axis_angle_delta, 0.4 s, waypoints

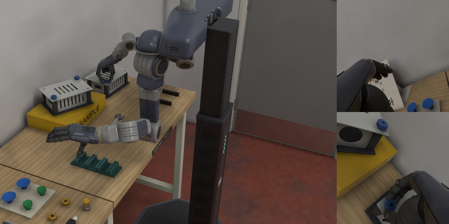R 483 -150 956, -1 0 -100, 96 28 -1, 16, tips 15 32 124, 24 63 125, 6 64 125, -10 41 58, -21 41 53. L 261 518 1077, 61 21 -77, -72 -26 -64, 96, tips 15 12 123, 21 -106 124, 4 -106 125, -13 -107 122, -28 -104 102. Base. Camera -512 1531 2009, 31 -79 -54, -92 -39 4

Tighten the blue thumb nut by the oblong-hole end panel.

right position: 0.1 0.1 0.0; rotation: -0.01 0.00 -1.00 50.5; gripper: 0.2; thumb: 0.1 0.8 -0.3; index: -0.1 -0.5 -0.2; middle: 0.0 -0.3 -0.2; ring: -0.1 0.2 -0.2; little: 0.0 0.1 -0.1
left position: 0.0 0.0 0.0; rotation: 0.52 -0.85 -0.12 0.1
base: 0.0 0.0 0.0
